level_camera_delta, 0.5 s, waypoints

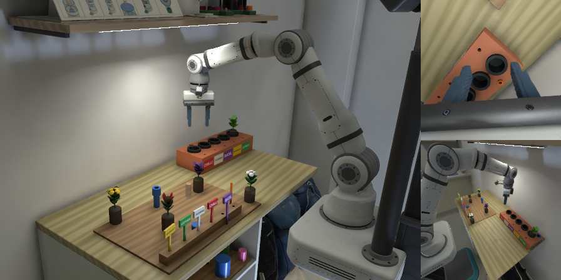R -30 462 1425, 1 100 1, -99 1 -13, 54. Base. Camera 665, 1 35 94, 100 -3 0

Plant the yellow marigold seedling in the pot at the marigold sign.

R398516326500500501500
